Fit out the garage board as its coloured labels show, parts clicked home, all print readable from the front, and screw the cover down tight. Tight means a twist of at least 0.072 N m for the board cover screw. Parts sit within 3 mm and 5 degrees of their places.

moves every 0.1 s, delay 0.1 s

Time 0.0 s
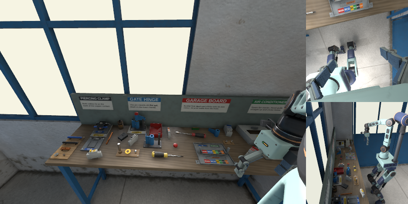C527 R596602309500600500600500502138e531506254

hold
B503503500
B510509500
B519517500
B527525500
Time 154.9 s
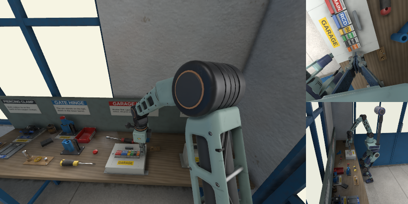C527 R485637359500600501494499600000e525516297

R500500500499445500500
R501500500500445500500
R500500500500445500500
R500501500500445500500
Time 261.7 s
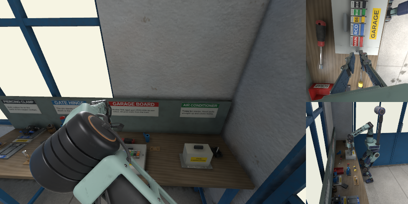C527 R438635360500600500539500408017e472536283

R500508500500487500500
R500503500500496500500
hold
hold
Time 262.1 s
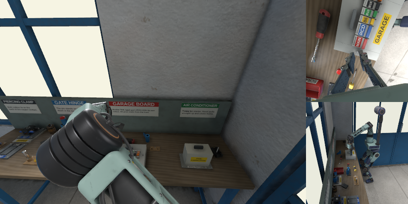C527 R438637360500600500550500413017e472536284

R501502501
R502503501501500501483
R502503501
R501501500500496500500
R500501500500475499500e503499503
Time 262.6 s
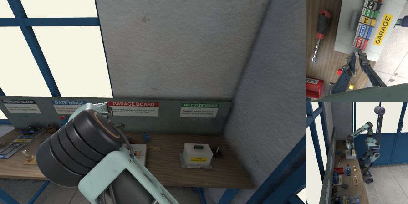C527 R439638360499600501550501414001e472536284

R500501500500453500500
R500500500500443500500
R500500501500441500500
R500500500500441500500e511494508
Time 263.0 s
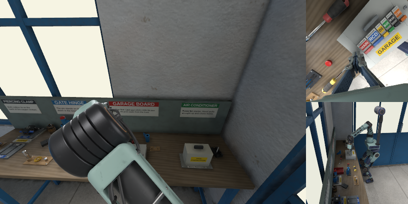C527 R439638360500600500589501455000e476534287

R500500500501441500500
R500500499501440500500
R501500500500440499500
R501500501500441499500
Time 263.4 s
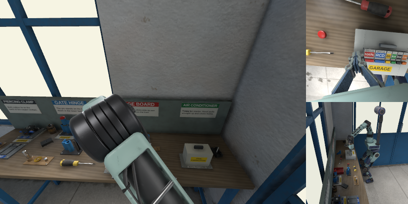C527 R439638360499600501585500552000e483530292

R500501500500441500500
R500500500500441500500e510498508
R500500500500440500500
R499500499500441500500
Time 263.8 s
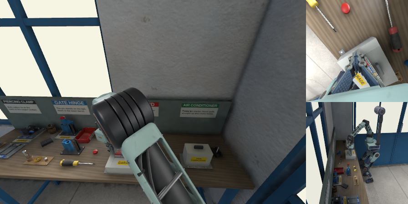C527 R439638360500600501513500599000e488529296

R501500500500441499500
R500501500500440499500
R500501500500441500500
R500500500500441500500e509499508
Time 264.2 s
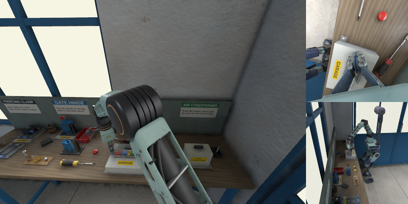C527 R439638360500600500439500579000e492529300

R500500500500441500500
R500501500500441500500
R501501501500441500500
R500500500500441499500
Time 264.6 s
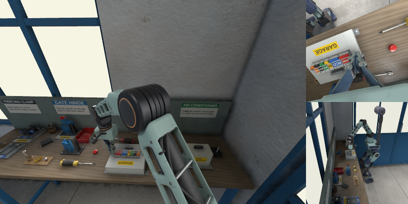C527 R439638360499600500400499491000e498529305

R500501499500445499500
R500505500500466500500
R501510500500492500500e504505508
R500512500500523500500e497504503
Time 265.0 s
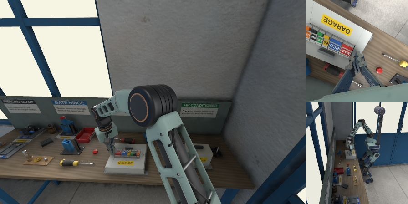C527 R439639360500600501425500434000e500530308

R500514500500547501500e489503496
R500515500499558500500e486502493
R499516500499561500500e485503493
R499515499499561500500e485503492
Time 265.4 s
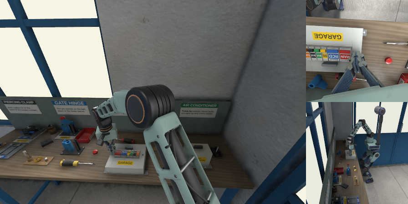C527 R439639361499600501401499484000e497530307

R498515499499562500500e485503491
R498515499499562500500e484504491
R498515499499561500500e484504491
R498515499499561500500
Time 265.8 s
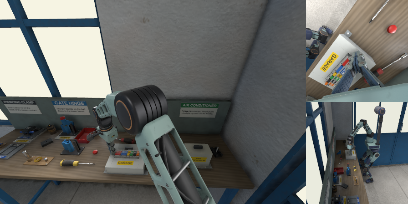C527 R439639361499600501434499575000e491530301

R498515499499561500500
R498515499499561499500
R498515499499562500500
R497515499499561500500
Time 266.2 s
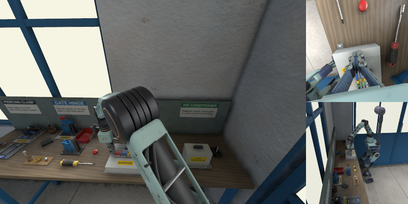C527 R439639361499600501517500599000e486530297

R497515499499561500500e481508489
R496515500500562500500
R497515499500562500500
R496515499499562500500
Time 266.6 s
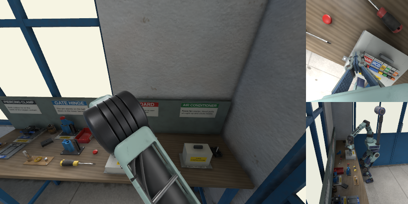C527 R439639361499600501581500558000e482531294

R496515500499562500500
R496515500499561500500
R497514500500562500500e481512489
R497514500500562500500e480513488
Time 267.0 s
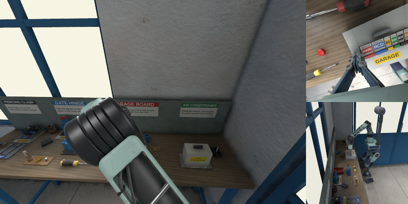C527 R439639361499600500592501462000e475534289

R497514500500562500500e481513490
R497514500499560500500e482513491
R497514500499560500500e482515491
R497514499499561500500
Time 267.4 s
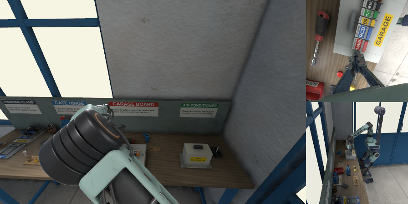C527 R439640361499600500527500404000e469539284

R497514499500561500500
R496514499500561500500e482517489
R496514499499558500500e480521489
R495514499499536500500
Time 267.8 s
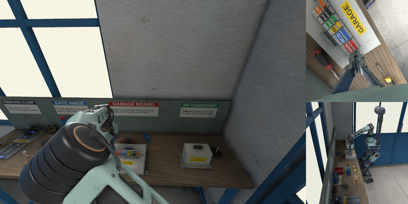C527 R439640361499600500443500418000e463544280

R495514500500514500500
hold
hold
R496504499500501500500
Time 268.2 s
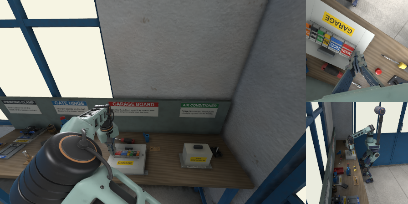C527 R439640361499600500427500432000e462545280

R496496499500497500500
R496494499500476500500
R499495500500453500500
R500498501500442500500e511489508
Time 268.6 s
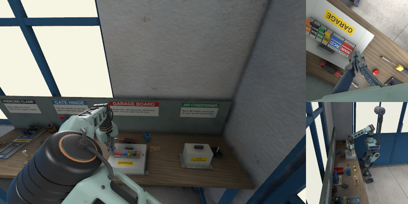C527 R439638360500600500446500416000e466541280

R500500501501441500500
R500500500501441500500
R501500500500441500500
R500500500500441500500
